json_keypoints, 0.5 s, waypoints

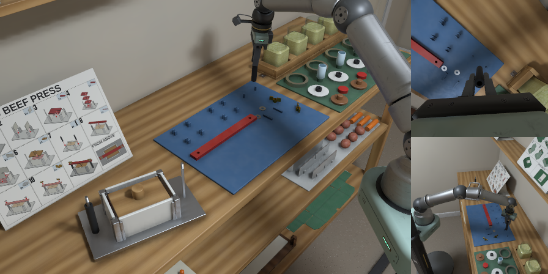R 316 -644 152, 9 -1 -100, -9 -100 0, 19. Base. Camera 624 676 892, -7 -77 -63, -99 10 -1
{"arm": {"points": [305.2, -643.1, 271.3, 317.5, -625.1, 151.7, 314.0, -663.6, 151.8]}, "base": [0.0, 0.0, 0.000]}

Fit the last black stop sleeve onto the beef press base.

{"arm": {"points": [404.6, -471.1, 307.1, 416.1, -462.6, 187.5, 414.0, -482.8, 187.6]}, "base": [0.0, 0.0, 0.001]}
